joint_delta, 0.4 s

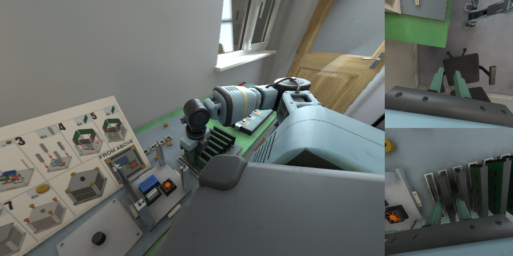R joints -48 98 72 133 87 -84 -119, 363 -358 860, 0 0 -100, -18 -98 0, 31. L joints 149 79 -83 122 116 -116 126, 346 381 1083, 0 0 -100, -97 25 0, 26. Torso joints 364. Base. Head -55 38. Camera 178 -71 1278, 45 -65 -62, -82 -57 0

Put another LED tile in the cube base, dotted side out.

R500500499500499501500469 B500500500
